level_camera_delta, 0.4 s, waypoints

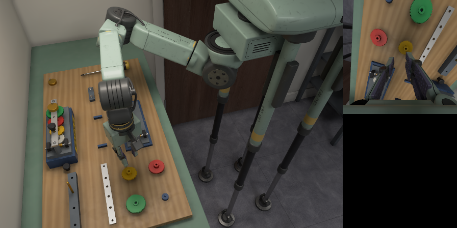R -122 699 469, 1 100 1, -81 1 -59, 28. Base. Camera 791, 0 74 67, 100 -1 0

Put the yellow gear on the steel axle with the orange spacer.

R500526473499500500500 B500500500
